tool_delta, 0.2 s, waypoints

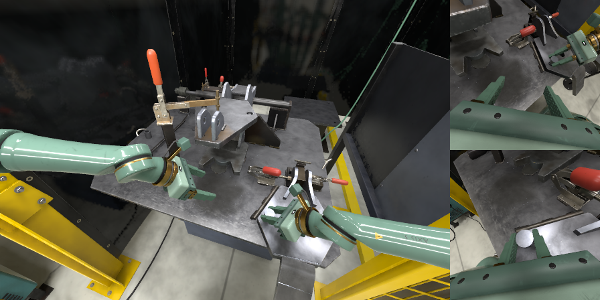R 139 512 275, -52 69 51, 70 -1 71, 31. L -58 407 311, 65 71 28, 40 0 -92, 81. Base. Head 17 41. Camera 564, 0 66 75, 100 0 0

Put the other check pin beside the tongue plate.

R499500500500500500524 L500500500 B500500500 E499500
